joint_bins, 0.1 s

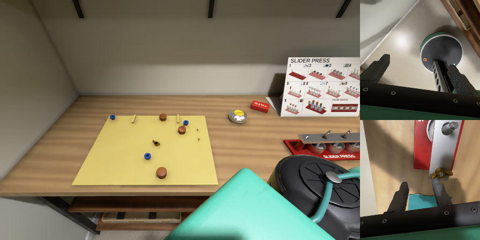R joints 85 132 -87 59 -87 91 39, -86 -924 112, 0 -1 -100, 93 -36 1, 44. L joints 6 122 23 126 133 -93 42, 349 350 329, 0 1 -100, 0 -100 -1, 110. Torso joints 610. Base. Head -37 42. Camera 118 -53 528, 60 -45 -66, -61 -80 0

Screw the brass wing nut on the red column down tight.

128 131 128 135 129 128 129 102 128 128 128 128 128 128 128 255 128 128 128 128 128 128
